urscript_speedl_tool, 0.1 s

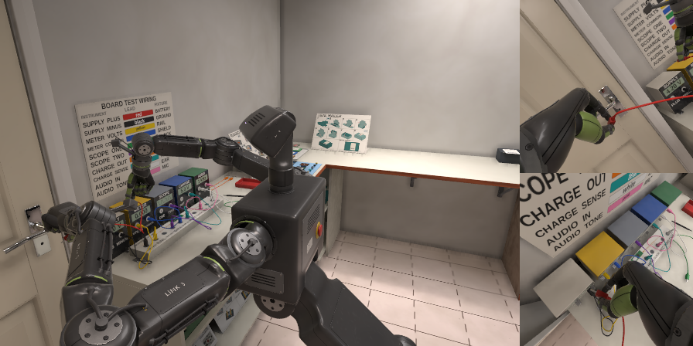R -477 453 1082, -37 84 -40, 4 44 90, 2, tips 15 34 124, 16 57 125, 7 45 62, -10 43 56, -22 42 51. L -496 400 737, -45 82 34, 66 57 -49, 1, tips 14 -35 124, 16 -55 126, 6 -45 63, -10 -43 56, -22 -42 51. Base. Camera 665, -1 32 95, 100 2 0

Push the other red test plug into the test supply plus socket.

speedl(in_tool([-0.023, -0.050, 0.118, 0.02, 0.24, 0.39]), a=5) # right
rq_move(255) # right
set_thumb([0.000, 0.000, 0.000]) # right
set_index([0.000, 0.000, 0.000]) # right
set_middle([0.000, 0.000, 0.000]) # right
set_ring([0.000, 0.000, 0.000]) # right
set_little([0.000, 0.000, 0.000]) # right
speedl(in_tool([-0.047, 0.010, 0.139, 0.00, 0.20, -0.33]), a=5) # left
rq_move(255) # left
set_thumb([0.000, 0.000, 0.000]) # left
set_index([0.000, 0.000, 0.000]) # left
set_middle([0.000, 0.000, 0.000]) # left
set_ring([0.000, 0.000, 0.000]) # left
set_little([0.000, 0.000, 0.000]) # left
set_base([0.000, 0.000, 0.00])
